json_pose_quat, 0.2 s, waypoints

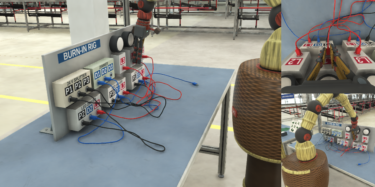R 588 -393 174, 18 -8 -98, 38 92 0, 14. Camera 572 1162 558, 1 -94 -35, -100 1 -4
{"arm": {"position": [0.588, -0.393, 0.174], "rotation": [0.096, 0.194, 0.976, -0.020], "gripper": 0.014}}

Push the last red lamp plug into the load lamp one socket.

{"arm": {"position": [0.604, -0.401, 0.179], "rotation": [0.118, 0.194, 0.974, -0.025], "gripper": 0.000}}
